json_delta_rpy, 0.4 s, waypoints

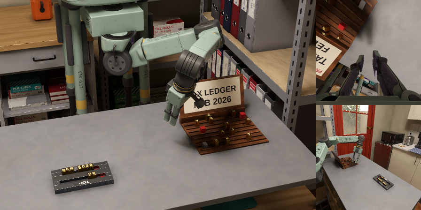R 620 67 110, -37 -5 -93, 55 -82 -17, 23. Base. Camera 1943 -467 998, -81 29 -51, 34 94 0

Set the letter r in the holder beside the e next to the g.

{"arm": {"position": {"x": -54.9, "y": 146.0, "z": -13.0}, "rotation": {"roll": -13.4, "pitch": 5.5, "yaw": -22.1}}}
